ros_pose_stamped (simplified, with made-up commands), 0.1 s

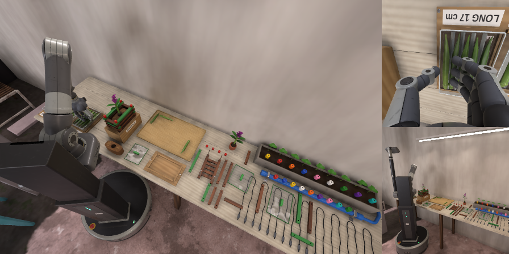R 472 106 70, -8 -13 -99, 52 84 -16, 25, tips 0 -25 176, 30 23 178, 0 23 178, -30 22 178. Base. Camera -421 -517 1139, 57 -11 -81, -10 -99 6
pose: {position: {x: 0.4723, y: 0.1061, z: 0.0702}, orientation: {x: -0.274, y: -0.959, z: 0.075, w: 0.022}}
gripper: {position: 0.0245}
thumb: {thumb_x: 0.0000, thumb_y: -0.0249, thumb_z: 0.1761}
index: {index_x: 0.0303, index_y: 0.0227, index_z: 0.1779}
middle: {middle_x: 0.0000, middle_y: 0.0230, middle_z: 0.1783}
ring: {ring_x: -0.0303, ring_y: 0.0225, ring_z: 0.1778}
base: {forward: 0.0000, left: 0.0000, turn_left: 0.000}

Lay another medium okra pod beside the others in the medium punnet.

pose: {position: {x: 0.4703, y: 0.1130, z: 0.0930}, orientation: {x: -0.274, y: -0.960, z: 0.047, w: 0.014}}
gripper: {position: 0.0323}
thumb: {thumb_x: 0.0000, thumb_y: -0.0288, thumb_z: 0.1761}
index: {index_x: 0.0303, index_y: 0.0267, index_z: 0.1779}
middle: {middle_x: 0.0000, middle_y: 0.0270, middle_z: 0.1783}
ring: {ring_x: -0.0303, ring_y: 0.0265, ring_z: 0.1778}
